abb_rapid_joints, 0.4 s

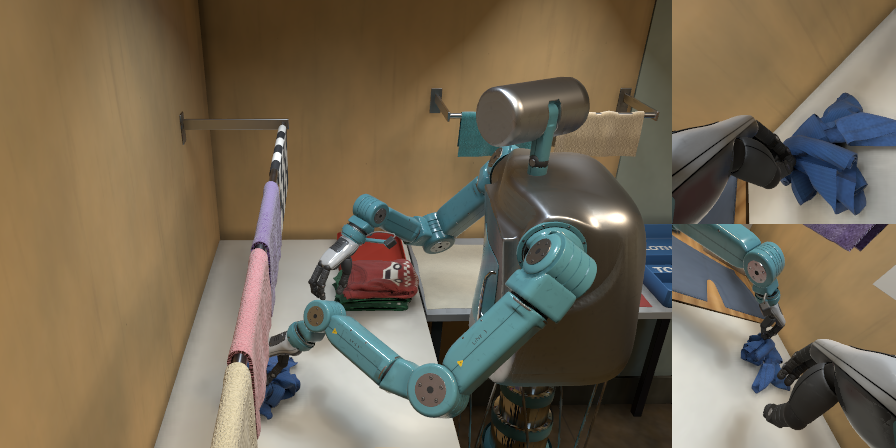R joints 36 21 -33 115 36 -79 5, 485 -66 178, 12 10 -99, 73 67 16, 39, tips 15 20 124, 21 74 125, 4 74 126. L joints 44 20 -45 86 9 -69 46, 601 148 83, 11 0 -99, -99 -4 -11, 0, tips 14 -48 121, 21 -53 125, 4 -52 123. Torso joints 333. Base. Camera 361 1174 986, 8 -89 -45, -100 -9 0
T_ROB_R: MoveAbsJ [35.7,21.0,-33.0,115.2,35.9,-78.8,4.6], vmax, fine, tool0;
T_ROB_R: g_MoveTo 39.5;
T_ROB_R: Set_thumb [15.1,19.7,123.9];
T_ROB_R: Set_index [20.9,73.9,125.2];
T_ROB_R: Set_middle [4.4,74.3,125.8];
T_ROB_L: MoveAbsJ [43.9,20.2,-45.5,85.8,9.4,-68.7,46.1], vmax, fine, tool0;
T_ROB_L: g_MoveTo 0.0;
T_ROB_L: Set_thumb [14.0,-48.4,120.5];
T_ROB_L: Set_index [21.3,-53.1,124.7];
T_ROB_L: Set_middle [4.4,-52.0,123.0];
Set_torso [333.2];
Set_base [0.0,0.0,0.0];

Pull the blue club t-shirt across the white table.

T_ROB_R: MoveAbsJ [35.6,21.1,-32.9,115.3,35.9,-78.7,4.6], vmax, fine, tool0;
T_ROB_R: Set_thumb [15.3,19.5,123.9];
T_ROB_R: Set_index [20.9,74.0,125.1];
T_ROB_R: Set_middle [4.4,73.5,125.2];
T_ROB_L: MoveAbsJ [44.0,20.1,-45.6,85.8,9.3,-68.9,46.1], vmax, fine, tool0;
T_ROB_L: Set_thumb [18.1,-63.3,113.3];
T_ROB_L: Set_index [19.7,-38.8,118.2];
T_ROB_L: Set_middle [4.8,-49.0,121.6];
Set_base [0.0,0.0,4.5];
